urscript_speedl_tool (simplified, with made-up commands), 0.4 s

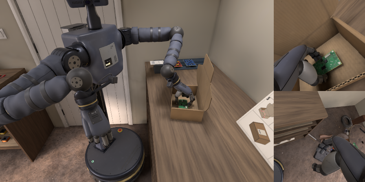R -146 425 365, -17 95 26, 54 31 -79, 37, tips 15 21 125, 24 72 125, 6 73 125, -10 40 66, -21 39 60. L 242 561 697, -1 100 -1, -98 0 21, 47, tips 15 -15 124, 24 -77 125, 6 -78 125, -9 -40 62, -22 -40 56. Base. Camera 1439, -3 55 83, 100 5 0

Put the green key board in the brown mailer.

right: speedl(in_tool([0.000, 0.000, 0.000, 0.00, 0.00, 0.00]), a=5)
right: rq_move(156)
right: set_thumb([0.000, 0.000, 0.000])
right: set_index([0.000, 0.000, 0.000])
right: set_middle([0.000, 0.000, 0.000])
right: set_ring([0.000, 0.000, 0.000])
right: set_little([0.000, 0.000, 0.000])
left: speedl(in_tool([0.000, 0.000, 0.000, 0.00, 0.00, 0.00]), a=5)
left: rq_move(108)
left: set_thumb([-0.001, 0.017, 0.000])
left: set_index([0.001, -0.017, 0.000])
left: set_middle([0.000, -0.014, 0.000])
left: set_ring([0.000, 0.000, 0.000])
left: set_little([0.000, 0.000, 0.000])
set_base([0.000, 0.000, 0.000])
